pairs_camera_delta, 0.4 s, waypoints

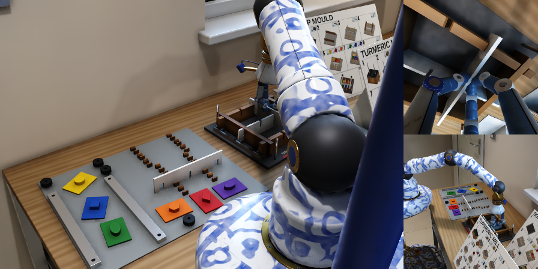R 201 -85 1235, 0 84 54, 77 -35 54, 0, tips 0 -10 146, 5 4 145, -5 4 146. Base. Camera 662, 1 -84 -54

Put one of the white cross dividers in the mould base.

position x=+0 y=+13 z=+8 grip=+36 thumb thumb_x=+0 thumb_y=+28 thumb_z=-20 index index_x=-31 index_y=-20 index_z=-31 middle middle_x=+32 middle_y=-20 middle_z=-32 | base forward=+0 left=+0 turn_left=+0.0
